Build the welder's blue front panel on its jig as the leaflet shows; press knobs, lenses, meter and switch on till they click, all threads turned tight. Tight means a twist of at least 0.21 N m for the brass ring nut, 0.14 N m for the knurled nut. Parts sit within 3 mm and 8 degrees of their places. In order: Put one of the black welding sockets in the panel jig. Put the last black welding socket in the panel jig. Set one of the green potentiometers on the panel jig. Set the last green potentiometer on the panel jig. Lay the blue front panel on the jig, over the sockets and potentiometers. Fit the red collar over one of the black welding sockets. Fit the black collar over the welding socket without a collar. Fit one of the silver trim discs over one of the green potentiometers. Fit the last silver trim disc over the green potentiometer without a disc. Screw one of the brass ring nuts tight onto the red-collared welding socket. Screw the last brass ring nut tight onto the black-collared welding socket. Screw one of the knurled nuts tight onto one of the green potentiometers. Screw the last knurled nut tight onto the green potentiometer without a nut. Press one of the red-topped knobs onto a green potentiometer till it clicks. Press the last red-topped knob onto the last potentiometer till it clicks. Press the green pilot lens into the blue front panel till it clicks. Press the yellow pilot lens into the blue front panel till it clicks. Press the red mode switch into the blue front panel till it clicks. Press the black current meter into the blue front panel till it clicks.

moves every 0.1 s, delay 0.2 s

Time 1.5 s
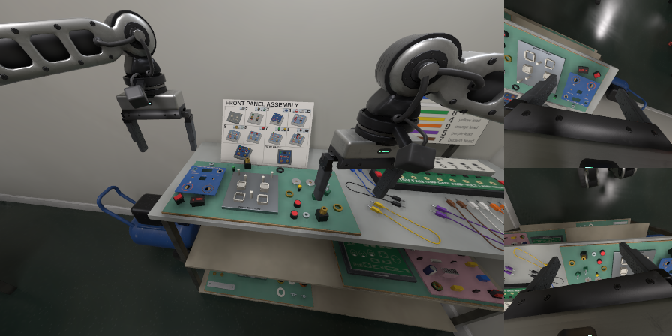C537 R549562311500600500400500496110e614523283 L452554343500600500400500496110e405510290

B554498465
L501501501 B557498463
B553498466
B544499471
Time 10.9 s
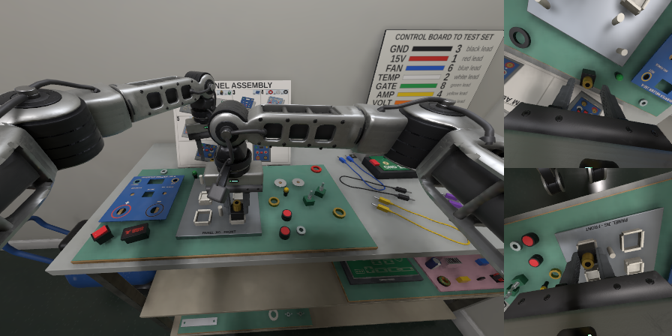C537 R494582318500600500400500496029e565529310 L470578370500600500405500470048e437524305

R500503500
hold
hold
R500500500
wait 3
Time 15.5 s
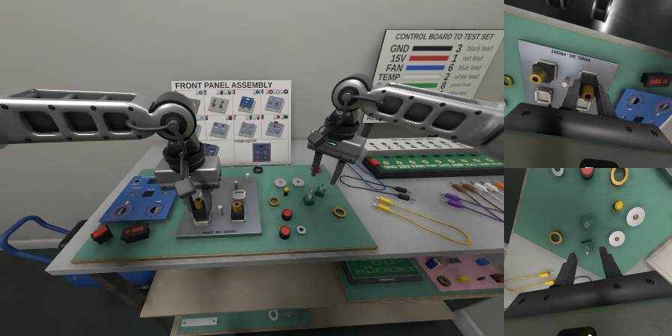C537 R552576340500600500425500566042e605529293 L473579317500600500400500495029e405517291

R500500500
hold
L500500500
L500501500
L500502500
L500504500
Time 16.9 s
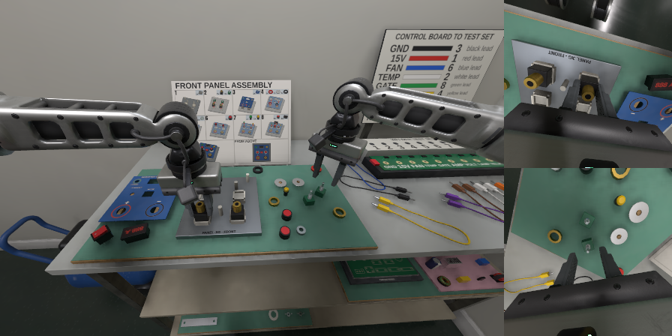C537 R553578341500600500426500567042e606529293 L473583317500600500400500495029e406519292

hold
R500509500500497500500 L500501500500500500510
R500518500500495500500
R501523500500495500500e502507499 L500501500
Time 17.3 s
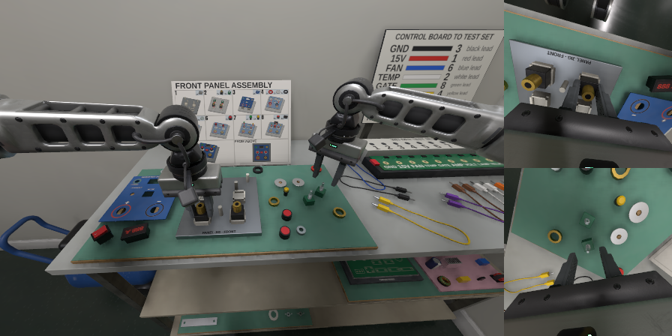C537 R553578341500600500426500567042e606529293 L473584317500600500400500495029e406519292

R501522500500496500500e500505500
R500518500
R500512500
R500505500
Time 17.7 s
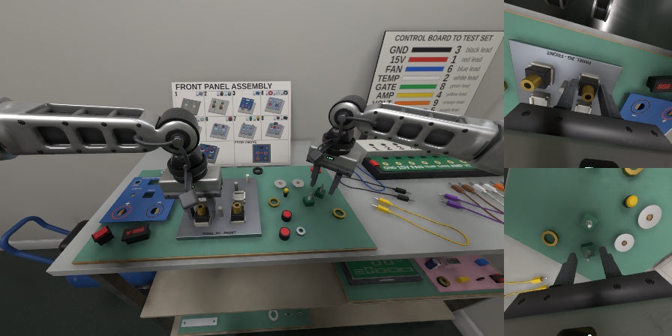C537 R553586341500600500422500562042e606533292 L473585317500600500400500495039e406520292

hold
hold
R500500500500500500472
hold
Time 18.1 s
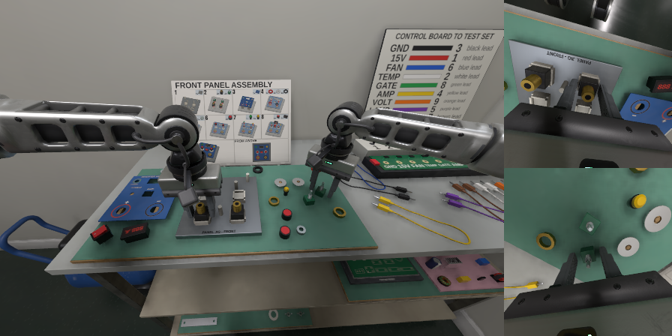C537 R553589341500600500421500562042e606533292 L473584317500600500400500495039e406519292

hold
hold
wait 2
R500489500 L500490500
R498478500 L500481500
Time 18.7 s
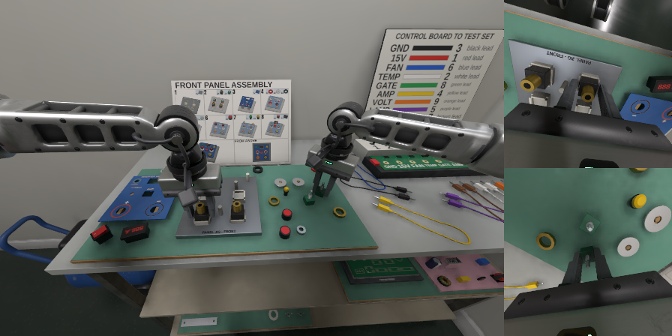C537 R553589341500600500421500562023e606533292 L473584317500600500400500495039e406519292

R489468499500496500500 L500476500
R477466497500492500500 L498477501500498500500
R463471495500488500500 L489480506500490500500e494489493
R453479493500484500500 L479484512500481500503e488491489
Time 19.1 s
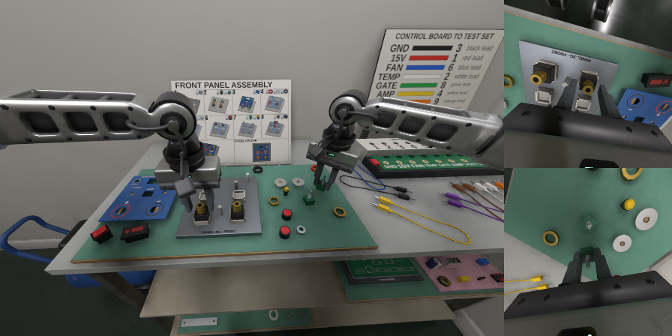C537 R551581341500600500420500560023e605530293 L473577317500600500400500495039e405517292

R447488493500482500500 L467490518500470500500e484496486
R445495493500481500500 L460494522500463500500e481500484
R445499492500481500500 L456498524500459500500e482502485
R446503492500481500500 L456500524500459500504e485503487
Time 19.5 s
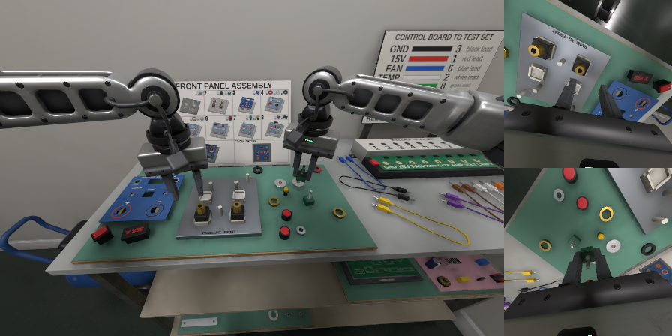C537 R535572338500600500410500544023e593526301 L467571320500600500403500476042e401514287

R447507493500482501500 L456502524500459500500e488504489
R450510493500483501500 L456504524500459501500e490504491
R458512494500485501500 L457507523500460501500e493505494
R467513495500488500500 L461509522500463500503e495505496
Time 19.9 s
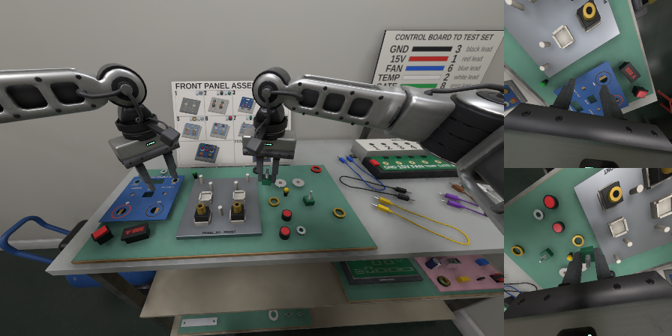C537 R509573335500600500401501514023e575525308 L446571332501600500440500420046e394515281

R479512497500493500500 L467511519501469500500
R489510499501497500500 L475511514501476501500
R497506500 L485511508500485501500
R500502500 L493509504500493500500
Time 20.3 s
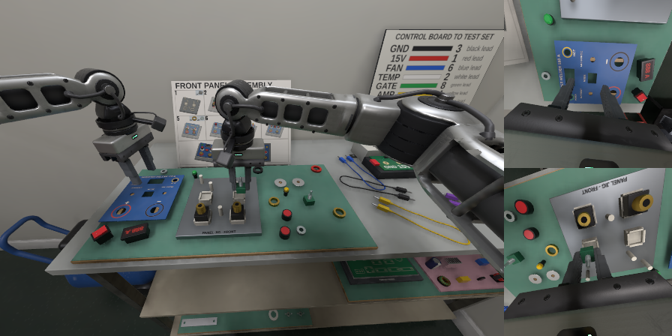C537 R495578333501600499400501497023e563527310 L429574341501600500490500400049e392517279

R501500500500500501500 L497505502
hold
R500500500
hold
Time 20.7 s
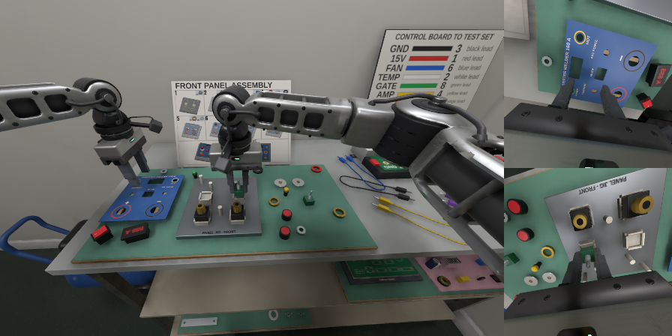C537 R494580333500600500400500496023e562528310 L425578344500600500505500400049e391519280

hold
hold
R500502500
R500503500
R500505500
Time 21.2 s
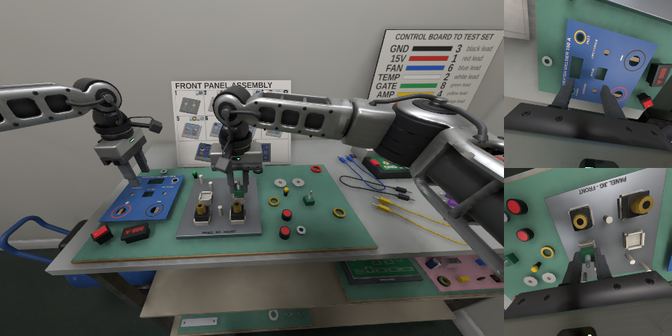C537 R494580333500600500400500496023e562528310 L424578344500600500504500400049e391519280

R500505500
R500505500
R500504500
R500504500
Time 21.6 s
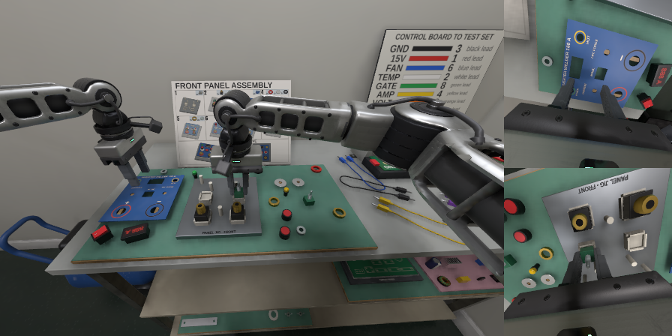C537 R494582333500600500400500496023e562529310 L425578344500600500504500400049e391519280

R500503500
hold
hold
R500501500500500500510
hold
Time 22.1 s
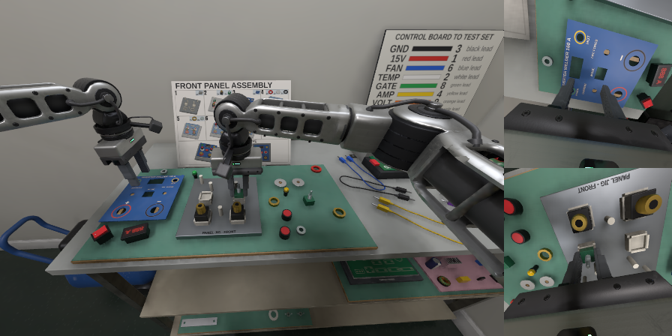C537 R494583333500600500400500496023e562530310 L425578344500600500504500400049e391519280

hold
hold
R500494500
R500485500
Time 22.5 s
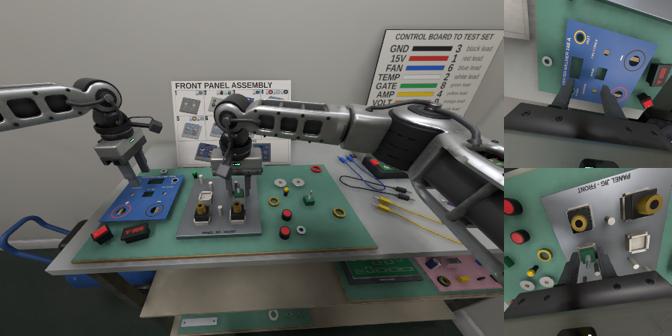C537 R494583333500600500400500496033e562530310 L425578344500600500504500400049e391519280

R500477500
R500473500
R509475500500499499500
R526480500500498500500
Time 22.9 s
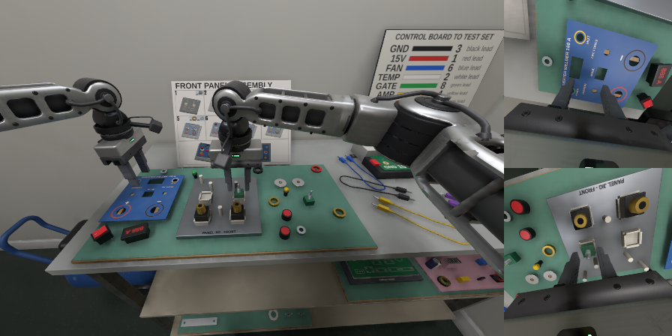C537 R494576333500600500400500496033e562527310 L425578344500600500504500400049e391519280

R541487501500498500503
R549494501499498500500 L501500500
R552499500499497500500
R553504500500497500500
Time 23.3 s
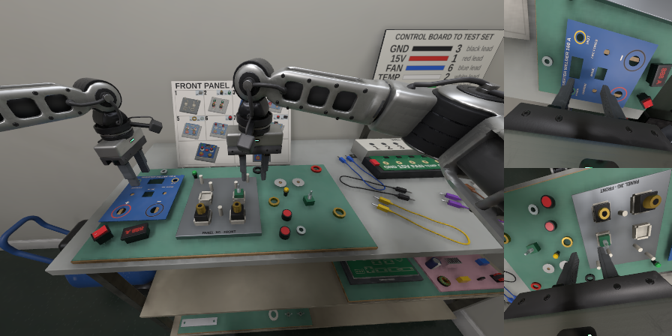C537 R506569333500600501400500493036e571523309 L425578344500600500504500400049e391519280

R551507501500497499504
R549510501499497499500
R543513500
R535514500500498500500
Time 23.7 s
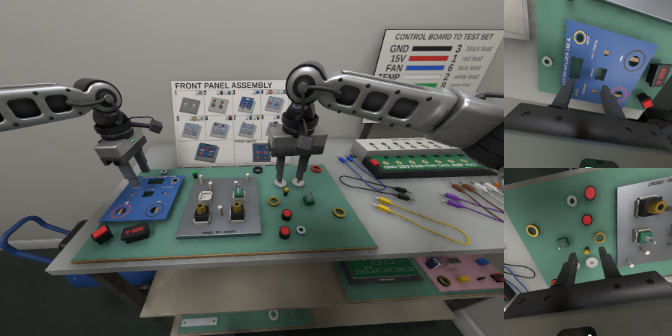C537 R526570333500600501401500490040e590526302 L425578344500600500504500400049e391519280

R524514500
R513512500
R505508500
hold
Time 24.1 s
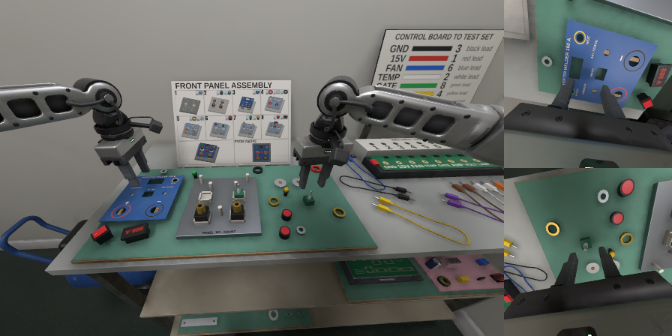C537 R541576333500600500401500487040e602530296 L425578344500600500504500400049e391519280

hold
R500500500
hold
R500505500e500499500
R500513500500499500500e500501500
R500519500
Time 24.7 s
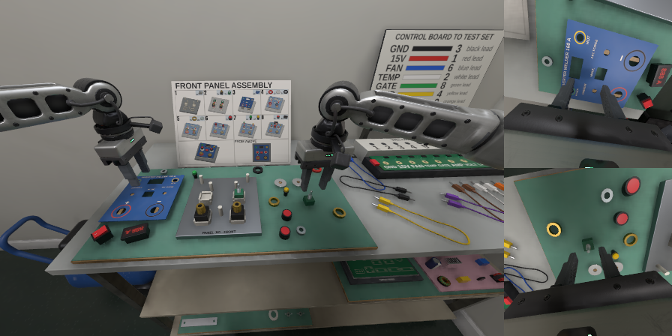C537 R542578333500600500401500487040e603531295 L425578344500600500504500400049e391519280

R500523500
R500520500
R500515499
R500508500
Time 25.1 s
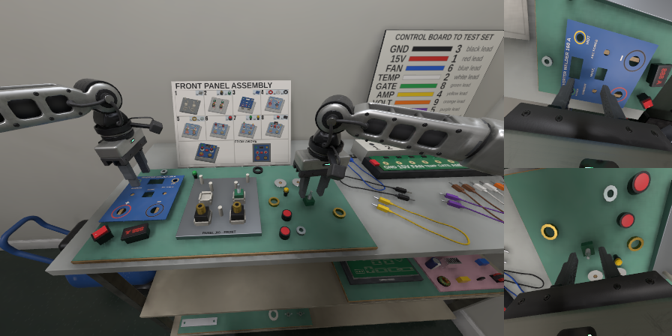C537 R542585333500600500401500486040e603533295 L425578344500600500504500400049e391519280

R500504500
hold
hold
R500499500500499500474
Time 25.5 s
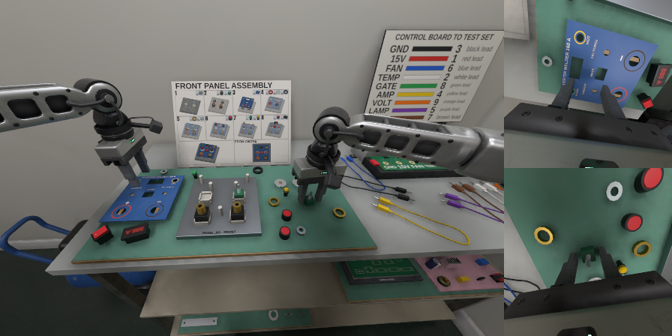C537 R542590333500600500401500486040e603535295 L425578344500600500504500400049e391519280

hold
R500500500500500500500
hold
R500500500
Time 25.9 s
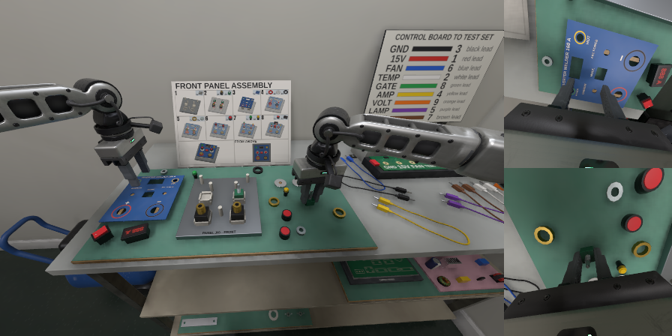C537 R542590333500600500401500485023e603535295 L425578344500600500504500400049e391519280

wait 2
R500490500
R497480500
R482473500500501500500
R465472500
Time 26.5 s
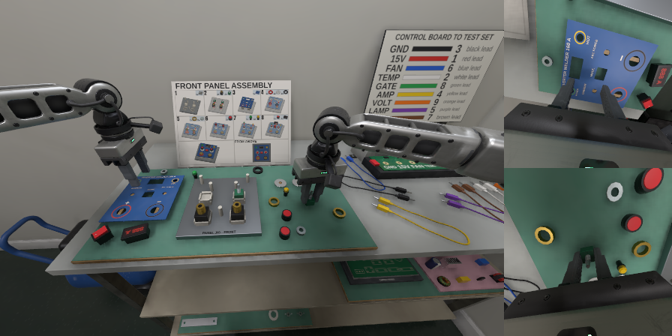C537 R542588333500600500401500485023e603534295 L425578344500600500504500400049e391519280

R454473499500502500500
R450477499500502500500
R448482499500502500500
R446485499500502500500
